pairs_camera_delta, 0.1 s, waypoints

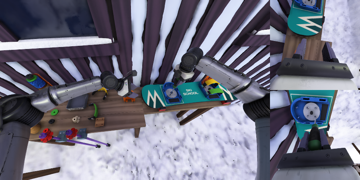R 274 -57 578, 0 57 82, 34 77 -54, 29. L -5 10 547, 70 34 62, 11 81 -57, 50. Base. Head -6 55. Camera 661, 0 -57 -82

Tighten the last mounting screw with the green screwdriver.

R: position x=+1 y=+1 z=+2 rotation rx=+0.4 ry=+10.3 rz=+14.8 grip=-28 | L: position x=+0 y=+0 z=+0 | base forward=+0 left=+0 turn_left=+0.0 | head pan=-1.0 tilt=+0.0
